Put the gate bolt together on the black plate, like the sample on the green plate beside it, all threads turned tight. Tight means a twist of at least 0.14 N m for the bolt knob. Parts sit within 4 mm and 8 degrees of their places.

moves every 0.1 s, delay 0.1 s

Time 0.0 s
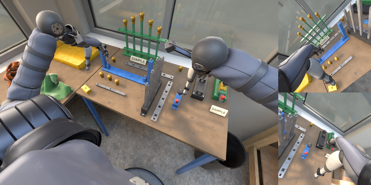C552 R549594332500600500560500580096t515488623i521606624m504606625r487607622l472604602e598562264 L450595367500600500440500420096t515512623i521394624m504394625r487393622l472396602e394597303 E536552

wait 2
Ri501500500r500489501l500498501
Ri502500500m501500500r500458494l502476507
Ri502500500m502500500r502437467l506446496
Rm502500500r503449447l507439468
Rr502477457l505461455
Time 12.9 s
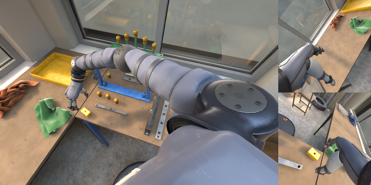C554 R416657341498600499456498410074t515501624i524589625m506593625r490540567l479539560e488574336 L353594211500600500567500426096t515512623i521394624m504394625r487393622l472396602e405596144 E458554

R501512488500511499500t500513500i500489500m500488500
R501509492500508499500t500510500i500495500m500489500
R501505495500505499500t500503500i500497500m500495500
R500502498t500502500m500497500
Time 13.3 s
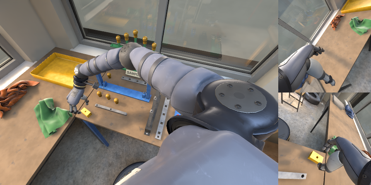C554 R417662336500600500443500418045t515517624i524575625m506577625r490540567l479539560e492574339 L353594211500600500567500426096t515512623i521394624m504394625r487393622l472396602e405596144 E458554

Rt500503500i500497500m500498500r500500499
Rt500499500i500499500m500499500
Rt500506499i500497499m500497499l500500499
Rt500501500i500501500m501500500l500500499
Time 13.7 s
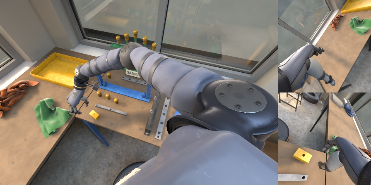C554 R417663336500600500442500419039t515519624i524573625m506574625r490540566l479539560e493574339 L353594211500600500567500426096t515512623i521394624m504394625r487393622l472396602e405596144 E458554

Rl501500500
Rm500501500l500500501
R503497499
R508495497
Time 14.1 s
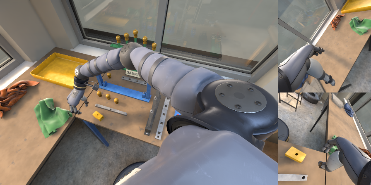C554 R417663336500600500442500419038t515520624i524573625m507574625r490540566l479539560e493574339 L353594211500600500567500426096t515512623i521394624m504394625r487393622l472396602e405596144 E458554

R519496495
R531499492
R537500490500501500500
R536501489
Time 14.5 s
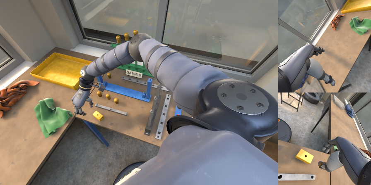C554 R427661333500600500442500419039t515520624i524574625m506574625r490540566l478539560e501570345 L353594211500600500567500426096t515512623i521394624m504394625r487393622l472396602e405596144 E458554

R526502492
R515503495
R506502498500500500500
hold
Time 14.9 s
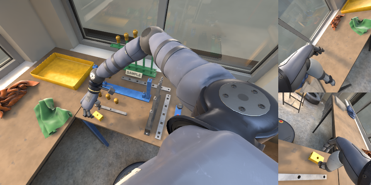C554 R437662330500600500441500419039t515520624i524574625m506574625r490540566l478539560e510566349 L353594211500600500567500426096t515512623i521394624m504394625r487393622l472396602e405596144 E458554

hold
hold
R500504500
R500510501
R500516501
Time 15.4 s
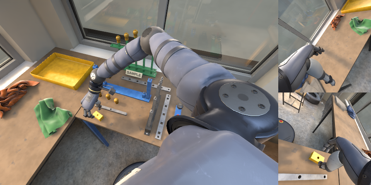C554 R437663330500600500441500419039t515520624i524574625m506574625r490540566l478539560e510567349 L353594211500600500567500426096t515512623i521394624m504394625r487393622l472396602e405596144 E458554

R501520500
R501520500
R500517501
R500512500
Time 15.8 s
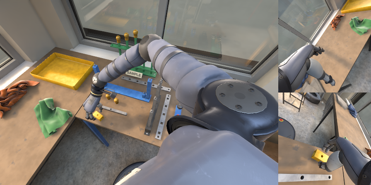C554 R437671330500600500441500419039t515520624i524574625m506574625r490540566l478539560e509573347 L353594211500600500567500426096t515512623i521394624m504394625r487393622l472396602e405596144 E458554

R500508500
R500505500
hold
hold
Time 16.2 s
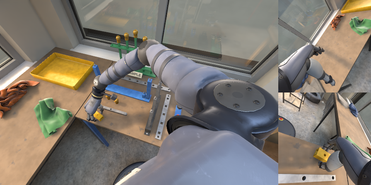C554 R437675330500600500441500419039t515520624i524574625m506574625r490540566l478539560e508576346 L353594211500600500567500426096t515512623i521394624m504394625r487393622l472396602e405596144 E458554

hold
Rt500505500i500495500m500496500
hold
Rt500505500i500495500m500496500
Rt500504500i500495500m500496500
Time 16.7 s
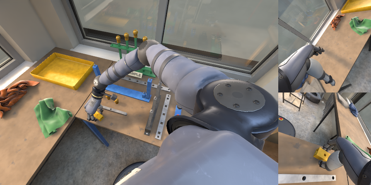C554 R437675330500600500441500419031t515524624i524569625m506570625r490540566l478539560e508576346 L353594211500600500567500426096t515512623i521394624m504394625r487393622l472396602e405596144 E458554

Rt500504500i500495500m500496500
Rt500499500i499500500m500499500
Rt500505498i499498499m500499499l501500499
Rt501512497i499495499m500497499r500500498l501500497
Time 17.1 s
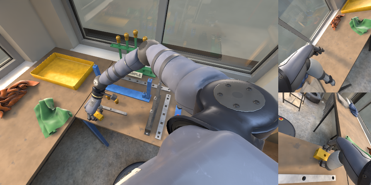C554 R437675330500600500441500419028t515525625i524568626m506568625r490540566l478539560e508576346 L353594211500600500567500426096t515512623i521394624m504394625r487393622l472396602e405596144 E458554

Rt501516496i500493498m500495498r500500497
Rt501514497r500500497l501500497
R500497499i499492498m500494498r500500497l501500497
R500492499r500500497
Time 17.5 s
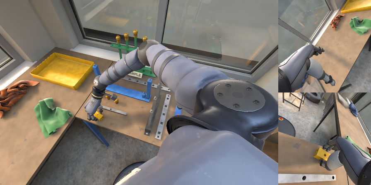C554 R437675330500600500441500419026t515527624i524567625m506568625r490540563l479539557e508576346 L353594211500600500567500426096t515512623i521394624m504394625r487393622l472396602e405596143 E458554

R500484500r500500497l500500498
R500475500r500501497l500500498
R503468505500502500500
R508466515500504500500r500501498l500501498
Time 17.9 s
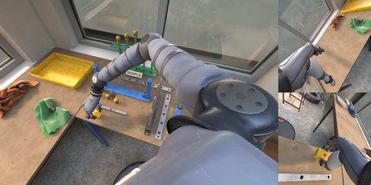C554 R437667330500600500441500419026t515527624i524567625m507568625r490540559l479539554e510571348 L353594211500600500567500426096t515512623i521394624m504394625r487393622l472396602e405596143 E458554

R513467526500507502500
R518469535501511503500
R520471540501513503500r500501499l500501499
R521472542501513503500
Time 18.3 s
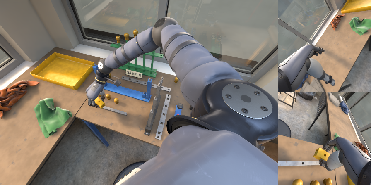C554 R443653343497600502430499428026t515527624i524567625m507568625r490541558l479540552e521561353 L353594211500600500567500426096t515512623i521394624m504394625r487393622l472396602e405596143 E458554

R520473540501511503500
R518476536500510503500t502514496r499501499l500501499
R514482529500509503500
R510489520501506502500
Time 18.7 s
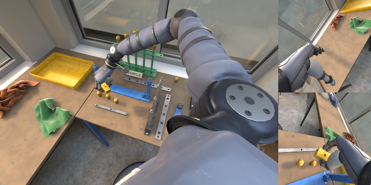C554 R451642360492600503419496441025t515527624i524567625m507568625r490542556l478542551e535555354 L353594211500600500567500426096t515512623i521394624m504394625r487393622l472396602e405596143 E458554

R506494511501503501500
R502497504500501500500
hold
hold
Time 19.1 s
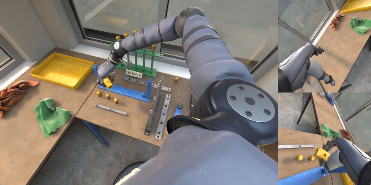C554 R453640364491600504417495444025t515527624i524567625m507568625r490542556l478542551e540554354 L353594211500600500567500426096t515512623i521394624m504394625r487393622l472396602e405596143 E458554

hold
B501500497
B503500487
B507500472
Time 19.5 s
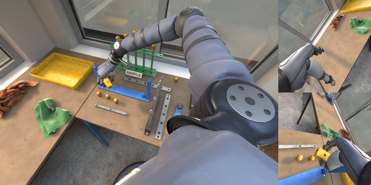C554 R453640364491600504417495444025t515527624i524567625m507568625r490542556l478542551e539554354 L353594211500600500567500426096t515512623i521394624m504394625r487393622l472396602e405596143 E458554

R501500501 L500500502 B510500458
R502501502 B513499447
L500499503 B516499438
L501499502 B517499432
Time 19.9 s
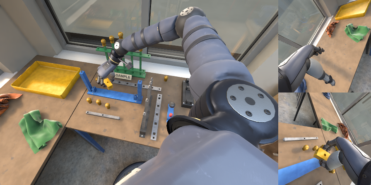C554 R454640364491600504417495444025t515527624i524567625m507568625r490542556l478542551e537554355 L353594211500600500567500426096t515512623i521394624m504394625r487393622l472396602e408596141 E458554

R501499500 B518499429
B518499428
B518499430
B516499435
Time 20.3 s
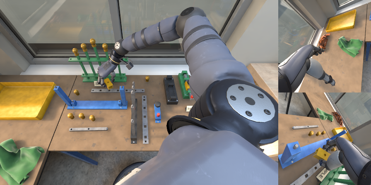C554 R454640364491600504417495444025t515527624i524567625m507568625r490542556l478542551e537554354 L353594211500600500567500426096t515512623i521394624m504394625r487393622l472396602e408596140 E458554

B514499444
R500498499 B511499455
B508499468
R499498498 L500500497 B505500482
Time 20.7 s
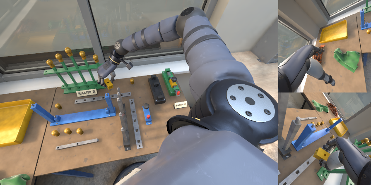C554 R454641364491600504417495444025t515527624i524567625m507568625r490542556l478542551e539554354 L353594211500600500567500426096t515512623i521394624m504394625r487393622l472396602e406596141 E458554

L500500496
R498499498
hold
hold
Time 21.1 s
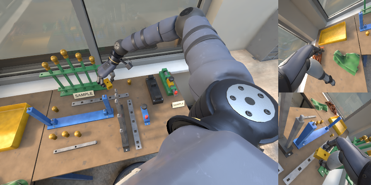C554 R453640364491600504417495444025t515527624i524567625m507568625r490542556l478542551e540554354 L353594211500600500567500426096t515512623i521394624m504394625r487393622l472396602e405596144 E458554

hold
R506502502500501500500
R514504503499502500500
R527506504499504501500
